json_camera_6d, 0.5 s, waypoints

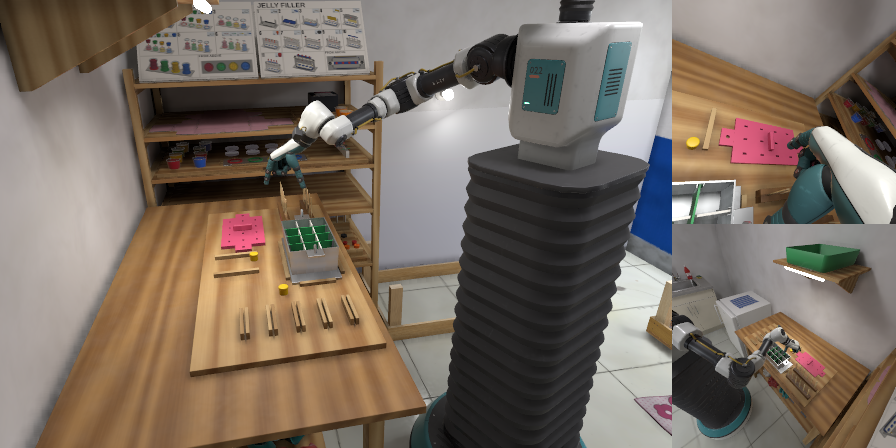R -153 -121 1374, 1 92 40, -95 -11 29, 71, tips 15 -12 123, 15 106 124, 6 43 74, -10 40 66, -22 39 59. Base. Camera 630, -2 -92 -39
{"arm": {"position": [-0.153, -0.121, 1.374], "rotation": [-0.314, 0.379, -0.871, -0.949, -0.114, 0.293], "gripper": 0.071, "thumb": [0.015, -0.012, 0.123], "index": [0.015, 0.106, 0.124], "middle": [0.006, 0.043, 0.074], "ring": [-0.010, 0.040, 0.066], "little": [-0.022, 0.039, 0.059]}, "base": [0.000, 0.000, 0.000]}

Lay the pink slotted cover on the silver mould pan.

{"arm": {"position": [-0.152, -0.122, 1.373], "rotation": [-0.314, 0.379, -0.871, -0.949, -0.115, 0.292], "gripper": 0.071, "thumb": [0.015, -0.012, 0.123], "index": [0.016, 0.105, 0.123], "middle": [0.006, 0.043, 0.075], "ring": [-0.010, 0.041, 0.066], "little": [-0.021, 0.039, 0.059]}, "base": [-0.030, -0.073, 0.092]}
